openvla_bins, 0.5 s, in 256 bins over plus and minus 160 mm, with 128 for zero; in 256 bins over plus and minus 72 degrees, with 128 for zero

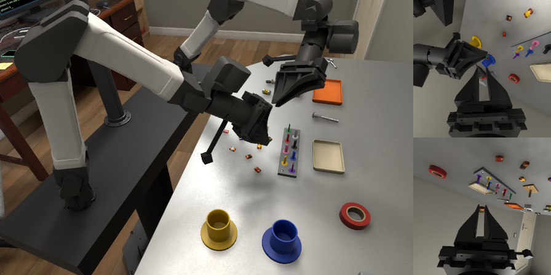R 143 9 685, 84 29 47, -29 -48 83, 12. L 179 -92 694, -37 92 -12, 67 35 66, 17. Camera 1389, -6 -75 -66

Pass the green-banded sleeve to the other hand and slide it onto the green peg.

118 107 123 121 123 103 30 127 138 121 128 128 128 56
